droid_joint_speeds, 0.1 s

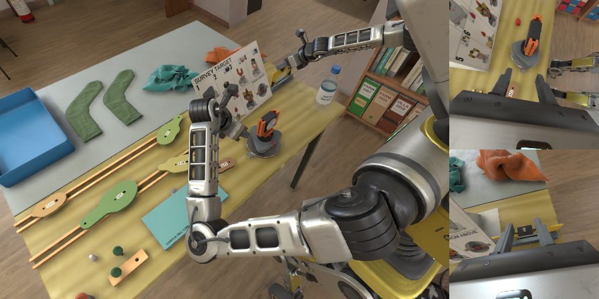R joints 92 43 -120 73 -116 25 50, 663 -305 104, 70 6 -71, 9 -100 0, 42. L joints 41 40 -29 107 -95 91 -39, 440 132 186, 5 -61 -79, -100 -9 0, 48. Torso joints 376. Base. Camera 70 479 774, 46 -36 -81, -61 -79 0

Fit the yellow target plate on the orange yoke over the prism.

[0.00, 0.00, 0.00, 0.00, 0.00, 0.00, 0.00, 0.62, -0.12, 0.29, 0.20, -0.10, 0.24, 0.04, -0.31, 0.56, -0.001, 0.000, 0.000, 0.00]
